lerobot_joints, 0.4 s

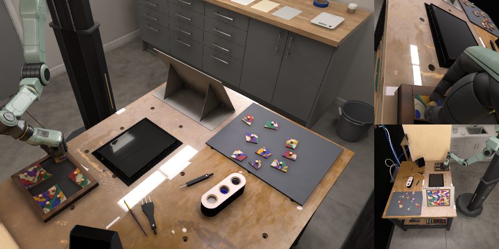R joints -23 34 67 39 -106 -93, 546 325 45, -1 1 -100, -57 82 1, 2, tips 20 39 148, 22 67 150, 8 53 87, -13 49 77. Torso joints 705. Base. Camera 1145 1133 1027, -67 -25 -69, -35 94 0
{"j1.pos": -22.8, "j2.pos": 33.8, "j3.pos": 67.4, "j4.pos": 38.7, "j5.pos": -106.2, "j6.pos": -92.8, "grip.pos": 2, "thumb_x.pos": 19.5, "thumb_y.pos": 38.9, "thumb_z.pos": 148.4, "index_x.pos": 21.7, "index_y.pos": 67.1, "index_z.pos": 150.3, "middle_x.pos": 8.0, "middle_y.pos": 52.7, "middle_z.pos": 86.8, "ring_x.pos": -13.1, "ring_y.pos": 48.8, "ring_z.pos": 76.7, "t1.pos": 705.0, "forward.pos": 0.0, "left.pos": 0.0, "turn_left.pos": 0.0}

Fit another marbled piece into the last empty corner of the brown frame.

{"j1.pos": -22.7, "j2.pos": 33.4, "j3.pos": 67.6, "j4.pos": 38.9, "j5.pos": -106.0, "j6.pos": -93.1, "grip.pos": 0, "thumb_x.pos": 19.7, "thumb_y.pos": 40.5, "thumb_z.pos": 148.7, "index_x.pos": 22.0, "index_y.pos": 65.2, "index_z.pos": 149.8, "middle_x.pos": 8.0, "middle_y.pos": 52.7, "middle_z.pos": 86.6, "ring_x.pos": -13.2, "ring_y.pos": 48.8, "ring_z.pos": 76.6, "t1.pos": 705.0, "forward.pos": 0.1, "left.pos": 0.0, "turn_left.pos": 0.0}
